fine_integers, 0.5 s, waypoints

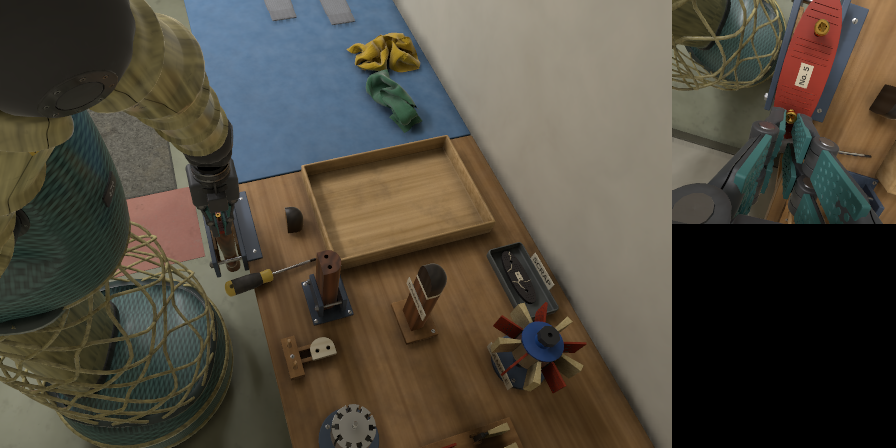R 374 1 156, -5 -4 -100, 96 28 -6, 10. Base. Camera 549 -521 983, 5 53 -85, 100 -2 5
37422,111,15564,-18700,-25064,925,975,0,0,0

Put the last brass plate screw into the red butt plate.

37348,128,15548,-18692,-25059,923,2491,1,0,0
